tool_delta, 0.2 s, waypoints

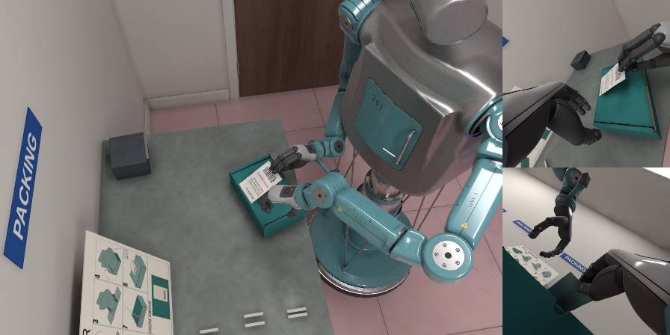R 50 1098 712, -87 24 -44, -18 -97 -18, 0, tips 16 44 123, 22 53 125, 6 52 125. L 57 1073 567, -5 100 -1, 93 4 -37, 41, tips 15 -19 125, 21 -75 125, 4 -75 125. Base. Camera 1211, -2 84 55, 100 2 0

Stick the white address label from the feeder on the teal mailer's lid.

R501482497500500500500t504531483i497478489m499486492 L500500500500500500501t500500500i500501500m500500500 B500500500
